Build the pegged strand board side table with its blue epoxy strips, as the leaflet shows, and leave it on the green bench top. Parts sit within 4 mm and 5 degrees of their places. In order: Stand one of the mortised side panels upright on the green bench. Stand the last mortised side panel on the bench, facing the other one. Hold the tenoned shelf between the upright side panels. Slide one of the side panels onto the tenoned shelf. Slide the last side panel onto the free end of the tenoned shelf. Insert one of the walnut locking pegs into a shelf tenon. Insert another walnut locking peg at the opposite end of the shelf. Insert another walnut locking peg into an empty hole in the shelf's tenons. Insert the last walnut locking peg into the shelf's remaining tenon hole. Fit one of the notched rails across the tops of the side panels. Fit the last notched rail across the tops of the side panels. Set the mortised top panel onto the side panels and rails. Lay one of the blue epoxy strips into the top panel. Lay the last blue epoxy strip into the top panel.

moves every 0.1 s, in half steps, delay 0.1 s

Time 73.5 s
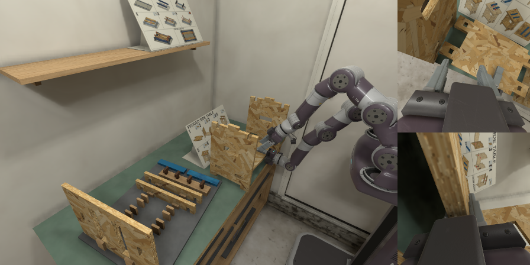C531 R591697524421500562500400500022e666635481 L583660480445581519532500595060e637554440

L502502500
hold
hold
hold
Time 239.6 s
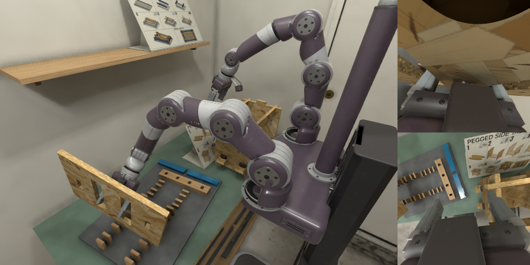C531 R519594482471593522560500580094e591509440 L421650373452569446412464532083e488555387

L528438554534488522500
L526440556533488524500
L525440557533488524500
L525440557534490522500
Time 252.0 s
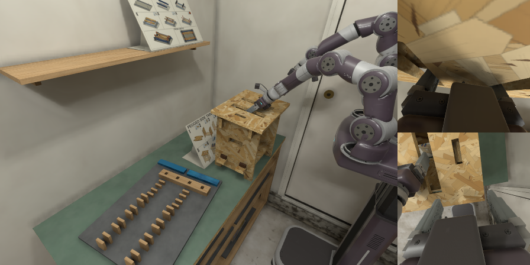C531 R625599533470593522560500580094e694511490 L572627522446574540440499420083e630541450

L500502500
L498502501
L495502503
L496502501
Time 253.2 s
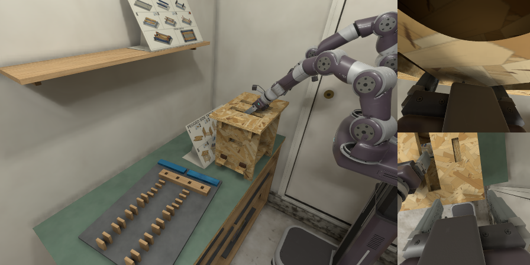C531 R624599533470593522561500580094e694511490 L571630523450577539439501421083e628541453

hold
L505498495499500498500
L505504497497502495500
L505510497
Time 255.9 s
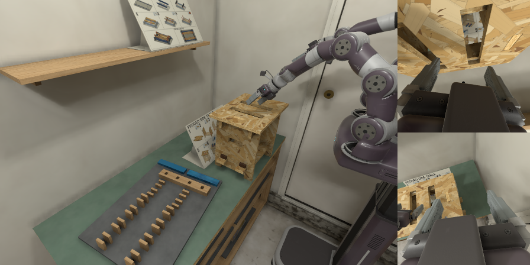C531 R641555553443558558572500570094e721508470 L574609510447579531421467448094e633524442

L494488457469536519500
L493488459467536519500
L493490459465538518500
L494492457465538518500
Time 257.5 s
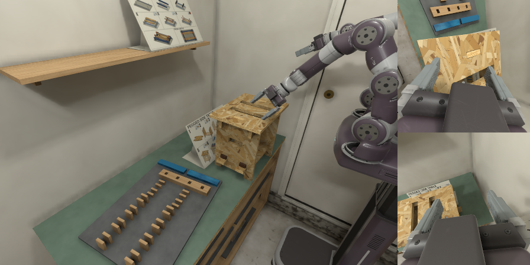C531 R643551556442553562573500568094e721508469 L571606478437576514465456583094e638515428

L499502463462534513500
L501504463462536513500
L501504463462536512500
L500502465464534512500
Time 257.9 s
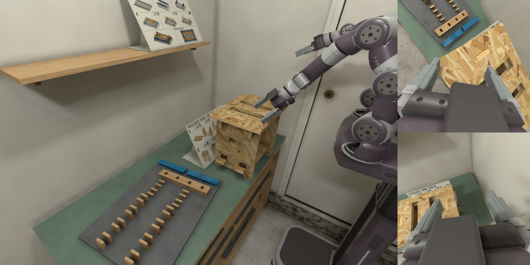C531 R643551556442553562573500568094e721508469 L571607470433573510493480598094e639514426

L500502467466532512500
L499502477477520509500
L500500490
hold
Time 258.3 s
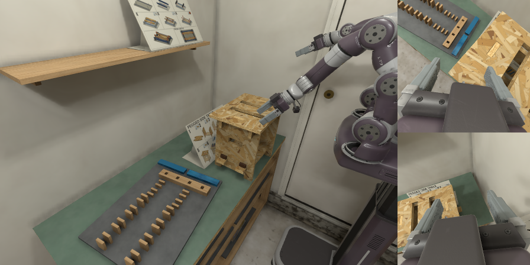C531 R643551556442553562573500568094e721508469 L571607464430571509512500599094e639513425

hold
hold
hold
R499498498 L500498500
R498500500 L498500500
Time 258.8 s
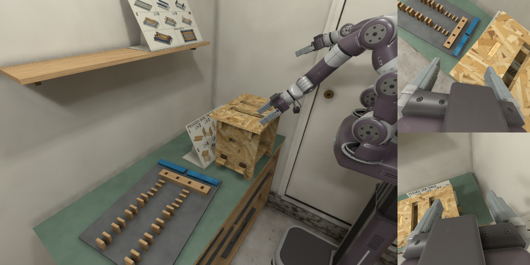C531 R643551556442553562573500568094e721508469 L571607465430571508512500599094e639513425

L500500500
hold
R500498498
hold
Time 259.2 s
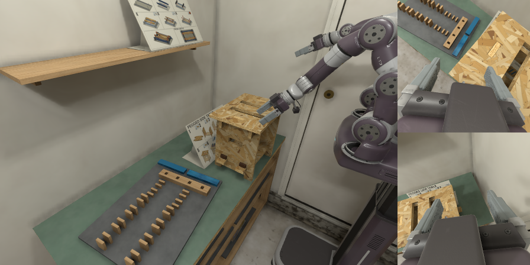C531 R643551556442553562573500568094e721508469 L571607465430571508512500599094e639514425

B502503500
B508510500
B517520500
B525530500
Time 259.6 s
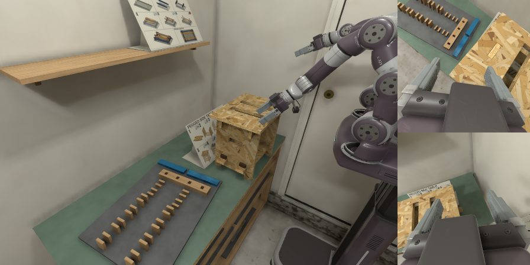C531 R640551555442552562573501568094e716508468 L568607464429570508512500599094e634514424

B532538500
B537544501
B540548501
B541549500
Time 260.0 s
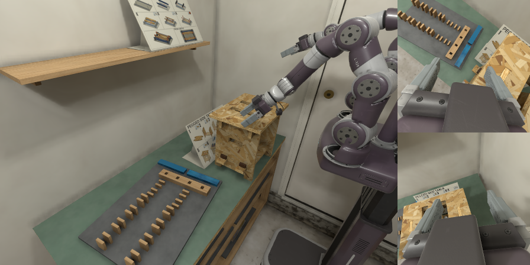C531 R614551549442553562573500569094e693508463 L542608458430571508512500599094e611514418

L502498500 B539547500
B536543500
B530536500
B523527500
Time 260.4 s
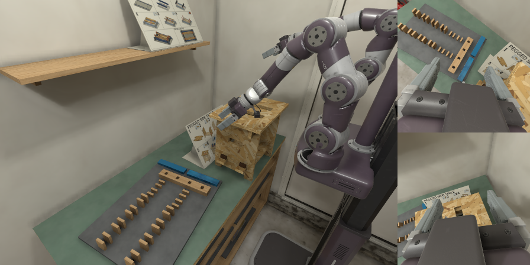C531 R590551543442553562573500568094e670508457 L518608452430571508512500599094e588514413

B515517501
B506508500
hold
hold
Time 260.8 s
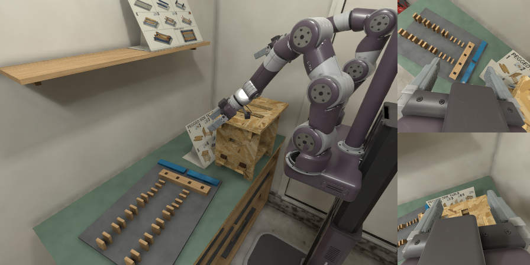C531 R585551542442553562573500568094e664508455 L513608451430571508512500599094e582513411

hold
hold
hold
hold
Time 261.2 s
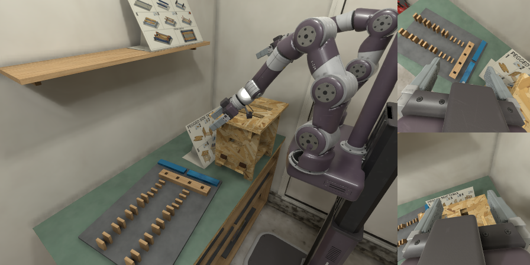C531 R586551542442553562573500568094e664508456 L513607451430571508512500599094e582514411

hold
hold
hold
L507540506499506496472
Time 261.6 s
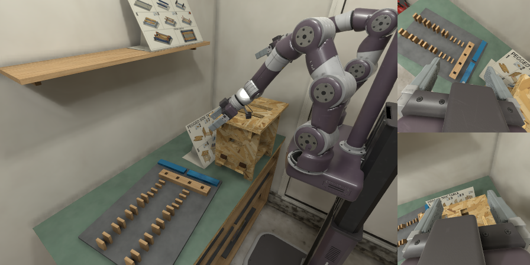C531 R585551542442553562573500568094e664508456 L513607451430571508512500599094e582514411

L507582512498510493500
L509602514496512491500
L511602515496512491500
L513602515498512491500
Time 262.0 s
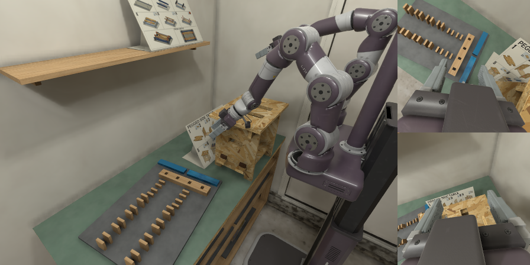C531 R585551542442553562573500568094e664508456 L515626454435575512519502598066e574523421

L513602515498514491500
L513600513498514491500
L513600513498514491500
L513598513498514491500
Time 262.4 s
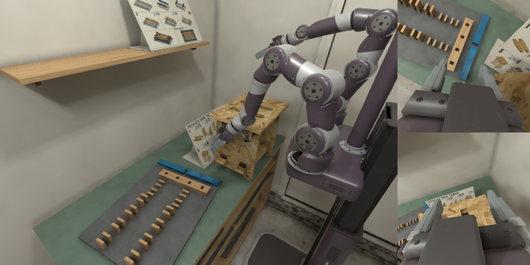C531 R586551542442553562573500568094e664508456 L517648458441579516529502596066e567538430

L513598513498512491500
L511598515498512491500
L511600515498514491500
L513598513498514491500
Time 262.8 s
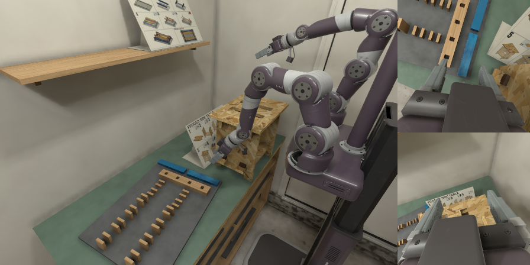C531 R585551542442553562573500568094e664508456 L519670462447583520537502593066e561554437

L513598513498514491500
L513600513498514491500
L511592513498512491500
L509558506499508494500
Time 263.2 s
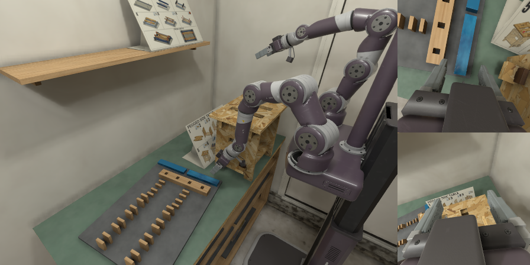C531 R585551542442553562573500568094e664508456 L521690465455586523546501589066e557573442

hold
hold
L502498499
L498502501
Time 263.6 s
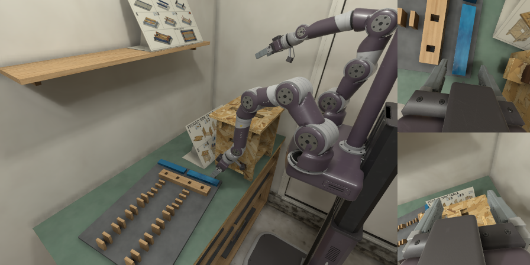C531 R585551542442553562573500568094e664508456 L522693465456587524547500588066e556575442

L472518512
L447534522
L435540530
L435540530
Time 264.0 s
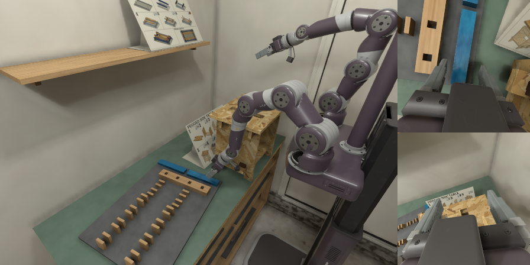C531 R585551542442553562573500568094e664508456 L512699470456587523547500588066e551582442

L449538523
L465534516502500500500
L477528511
L484524508
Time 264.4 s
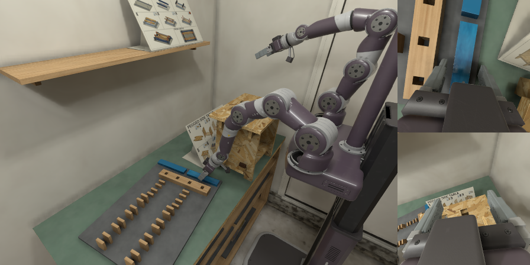C531 R585551542442553562573500568094e664508455 L503707474456587523547500588066e547592443

L493514504
hold
L500498500
hold
L500498498500500500460
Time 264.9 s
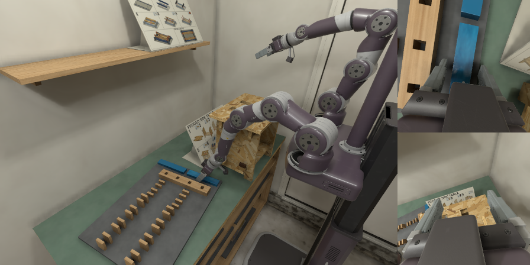C531 R585551542442553562573500568094e664508456 L502709474456587524547500588066e547595443

L500498498500500500460
L500498498500500500460
L500498500500500500490
L500498500500500500490
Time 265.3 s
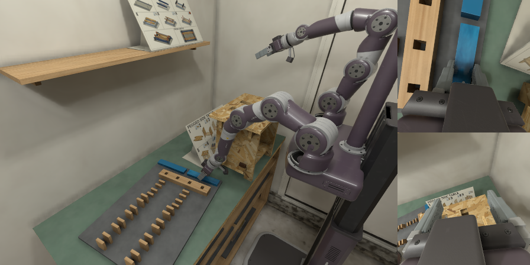C531 R585551542442553562573500568094e664508456 L502709474456587524547500588039e547595443

L502498499500500500490
hold
hold
hold
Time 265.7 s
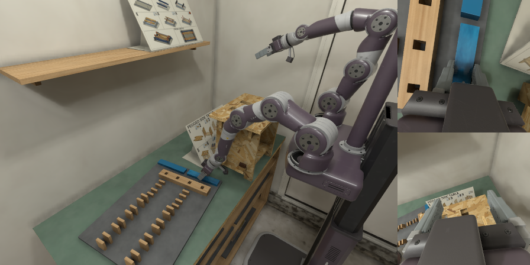C531 R585551542442553562573500568094e664508456 L502709474456587524547500588039e547595443

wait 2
L500476498
L500452498
L506434493501498502500
L514426485503494505500
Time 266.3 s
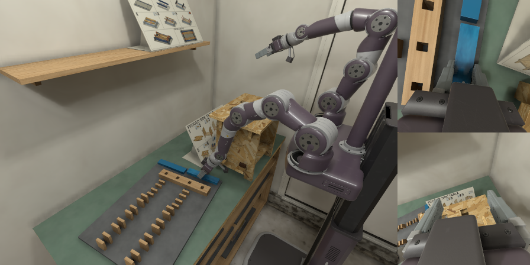C531 R585551542442553562573500568094e664508456 L502703474456587524547500588039e547587442

L521412474502490507500
L526404467504488509500
L529402466504488511500
L529400466504488511500
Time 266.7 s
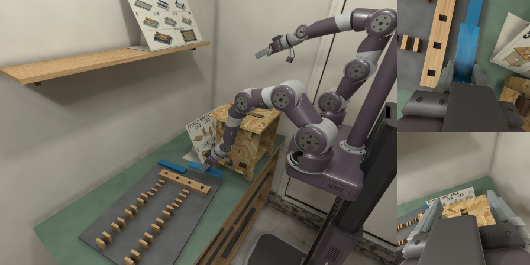C531 R585551542442553562573500568094e664508456 L507685469449583523541499591039e553568440

L526398467504488509500
L525398471502490507500
L524396475501490504500
L524396479501492502500
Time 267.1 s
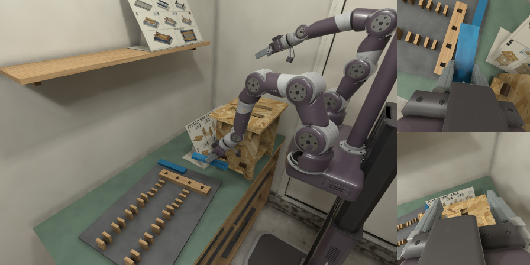C531 R585551542442553562573500568094e664508456 L513663463443579521534500594039e561549435

L521394480501492502500
L521394480500492502500
L521392482500492500500
L520394484500492500500
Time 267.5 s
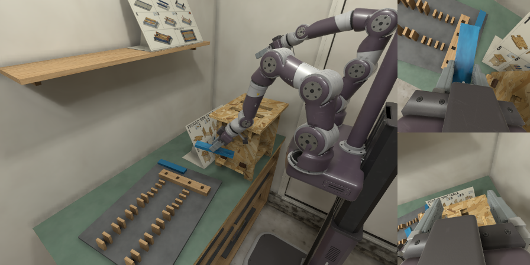C531 R585551542442553562573500568094e664508456 L517641459441579518529500596039e571529426

L520394484500492500500
L522396485500494500500
L526402494
L534418506498500500500
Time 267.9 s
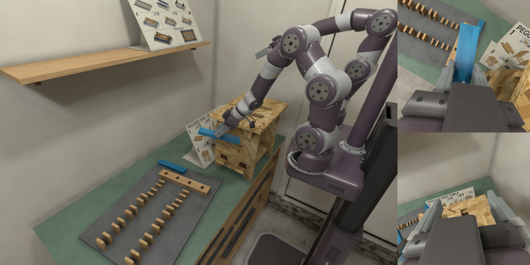C531 R585551542442553562573500568094e664508456 L522619456440579515524500597039e581514415

L545436525499506496500
L559454545498512493500
L569472562496518491500
L577482574496524491500
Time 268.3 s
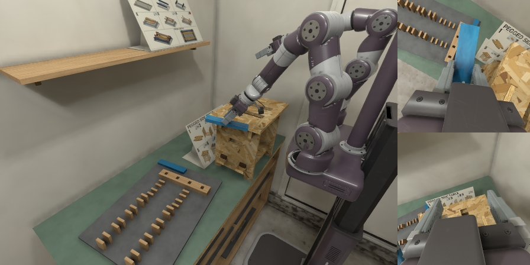C531 R586551542442553562573500568094e664508456 L533607462444581516529501596039e588509411

L580488579496526491500
L582490579496526489500
L582490579496526489500
L580488577496526489500
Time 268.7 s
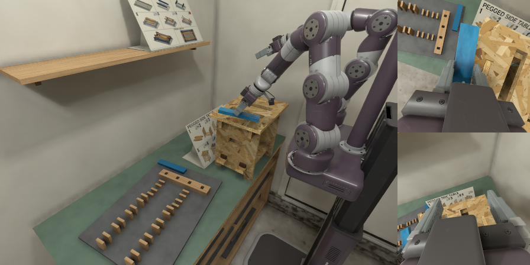C531 R586551542442553562573500568094e664508456 L549605479454586522545502589039e591510416

L582488577496526489500
L577488572496524489500
L549492545
L519496517501506496500
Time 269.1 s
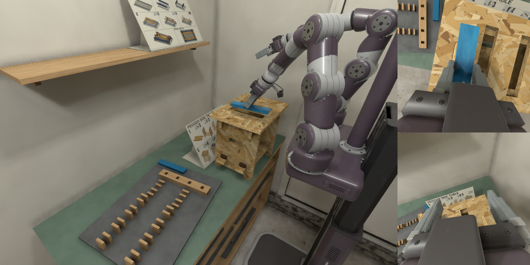C531 R586551542442553562573500568094e664508456 L565603494464590526560501580039e593512422

hold
L499498496
hold
hold
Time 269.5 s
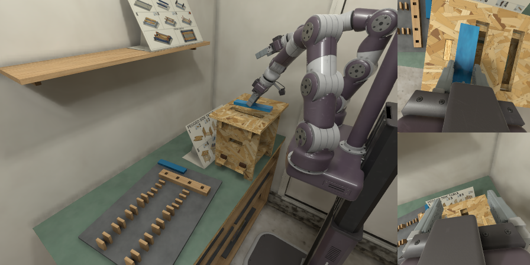C531 R586551542442553562573500568094e664508456 L566603495465590527561500579039e593512422

L498512518495500503500
L495526538493500504500
L495534548491500504500
L495534548493502504500
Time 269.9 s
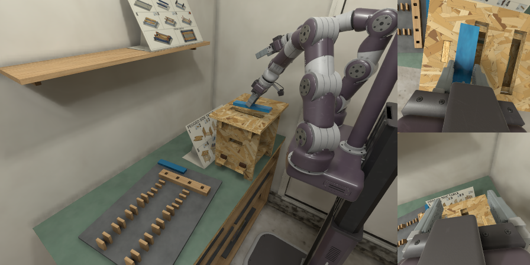C531 R586551542442553562573500568094e664508456 L565607500464590523561504579039e592517432

L495532546492502506500
L497530540492502506500
L499518522
hold
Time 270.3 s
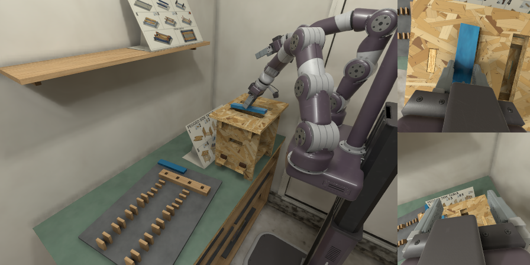C531 R586551543442553562573500568094e664508456 L564614510461590517561512578039e592524442

L500496498
hold
hold
L499504498
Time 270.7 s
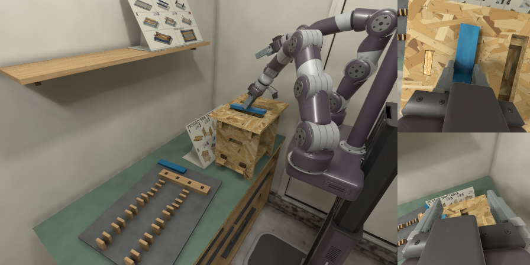C531 R586551542442553562573500568094e664508456 L564614510461590518561511578039e592524442

L499510498
L500510500
L502506500500500498500
L502502500
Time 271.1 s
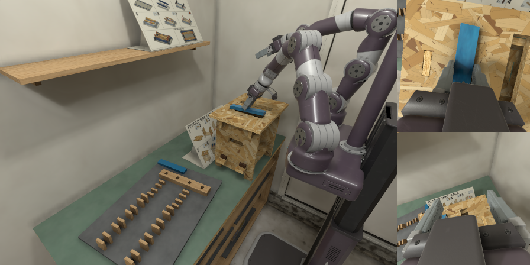C531 R586551542442553562573500568094e664508456 L564616511461590518561511578039e592525443

L500500500502500499500
L498500500505500497500
L499502498507498496500
L499502496508498494500
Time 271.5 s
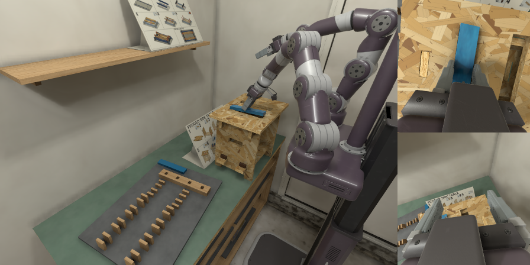C531 R586551542442553562573500568094e664508456 L563617511463591520561508579039e591525443

L497502495508500494500
L497500497505500495500
L496500499505500495500
L496498499
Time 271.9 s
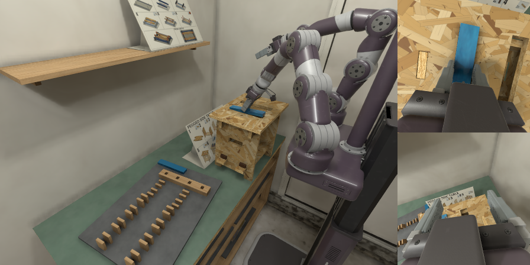C531 R586551542442553562573500568094e664508456 L563618511466591524561502579039e590524442

L494498499
hold
hold
L496498499
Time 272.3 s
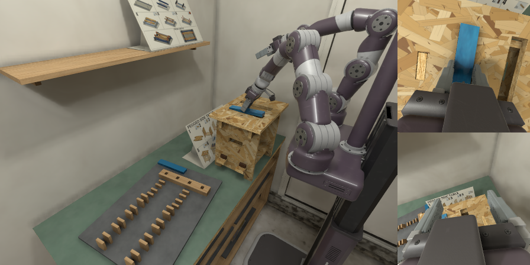C531 R586551542442553562573500568094e664508456 L562618511467591525561500579039e590524442

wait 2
L498500500503498503500
L499504498505500505500
L501504496503500505500
L501504496503500505500
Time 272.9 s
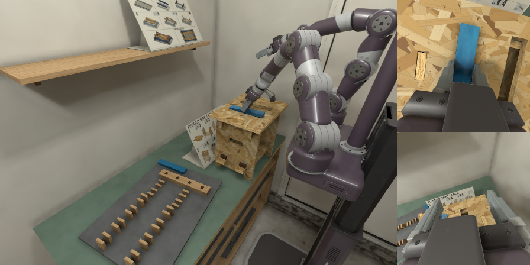C531 R586551542442553562573500568094e664508456 L562619511465590527561500579039e590524442

L503506497503500505500
L503504495503500503500
hold
hold
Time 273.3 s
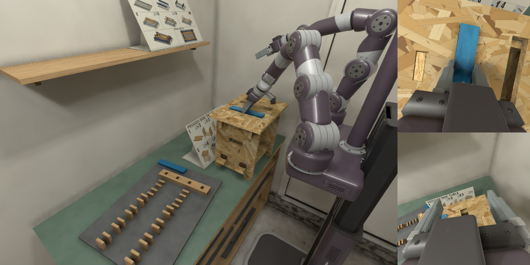C531 R586551542442553562573500568094e664508456 L563620511462588529561500579039e591524442

hold
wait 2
L499498494
hold
L501496494
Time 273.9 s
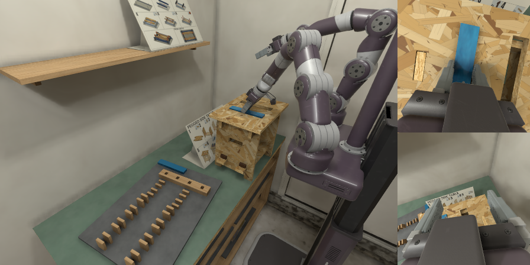C531 R586551543442553562573500568094e664508456 L563620511462588529561500579039e591524442

L501496494500500502500
hold
L501498494500500500516
hold
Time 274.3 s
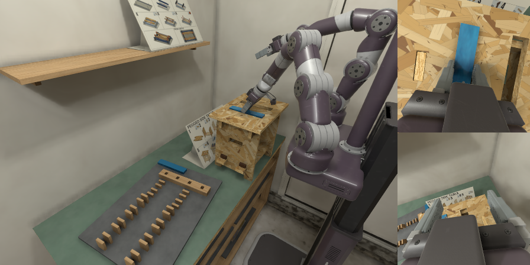C531 R586551543442553562573500568094e664508456 L563620511462588529561501579053e591524442

hold
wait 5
L500500498
hold
hold
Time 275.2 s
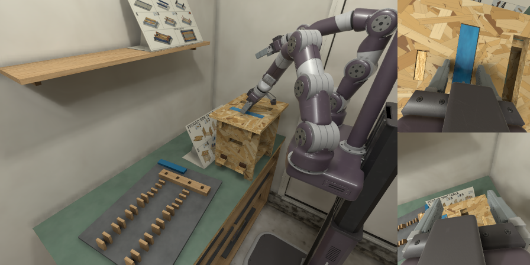C531 R586551542442553562573500568094e664508456 L563620510462588529561501579055e591524442

L499498498
hold
L500492498
L508464492
L514436483
L511430472502498500500
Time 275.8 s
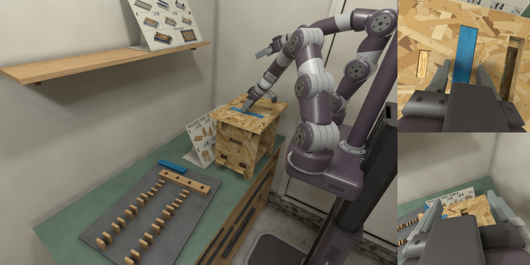C531 R585551543442553562573500568094e664508456 L564614509462588529561501579055e592520438

L499440463501494502500
L466466445501488506500
L435488427502484509500
L419500417504480509500
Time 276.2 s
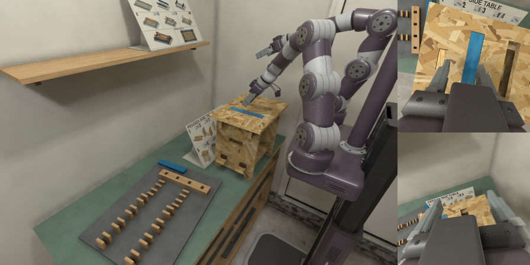C531 R586551542442553562573500568094e664508456 L558605499456586527555501583055e592515427

L418504414504480509500
L419504411504478509500
L420502413504478509500
L420502413504480511500
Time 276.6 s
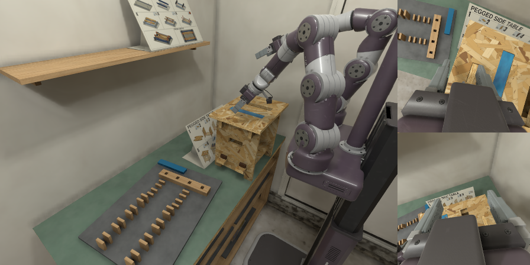C531 R585551542442553562573500568094e664508456 L543606483448582524544501590055e589512421

L420504413502480511500
L420504413502478511500
L420502413504478511500
L420502413504478511500
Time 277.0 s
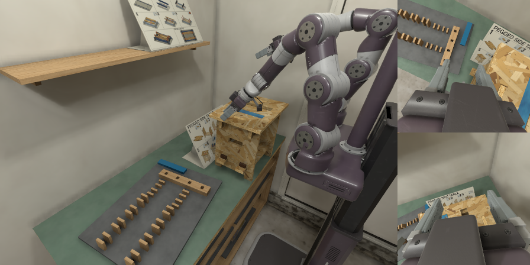C531 R585551542442553562573500568094e664508456 L524607463438577517528501596055e584511413

L420502413504480511500
L420502413504480511500
L427502419502480509500
L455502446501486506500
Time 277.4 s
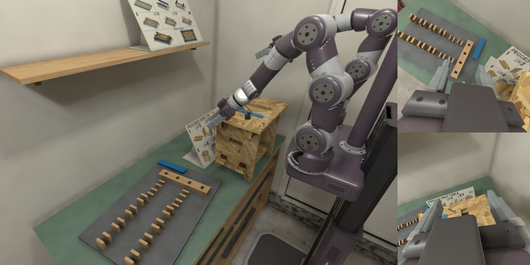C531 R585551542442553562573500568094e664508456 L508607445431572510515500599055e580512408

L484498480
hold
hold
hold
